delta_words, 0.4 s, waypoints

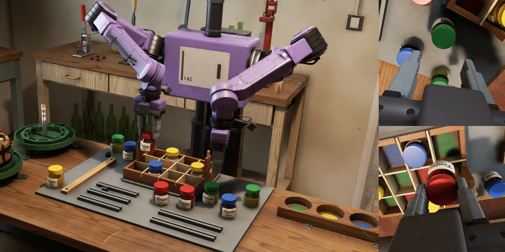R -100 618 1503, -1 100 0, -91 0 42, 43. L 123 641 1344, 0 100 1, 17 -1 99, 60. Base. Camera 789, 2 36 93, 100 -6 0

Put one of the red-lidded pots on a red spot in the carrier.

R right 55 down 37 away 10 tipaway 0 close 10 L right 36 down 39 near 71 tipaway 0 B500500500
